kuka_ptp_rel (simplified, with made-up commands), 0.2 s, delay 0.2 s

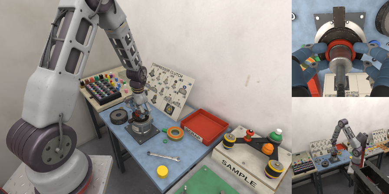R joints 27 34 122 1 23 -68, 656 -204 136, 0 1 -100, 76 66 0, 44, tips 19 -30 132, 18 30 130, -18 29 131, -18 -29 131. Torso joints 479. Base. Camera -16 -313 709, 82 9 -56, 7 -100 -6

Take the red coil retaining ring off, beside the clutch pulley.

PTP_REL {A1 0.02, A2 -1.20, A3 -0.06, A4 -0.06, A5 1.29, A6 0.04}
GRIP(29.2)
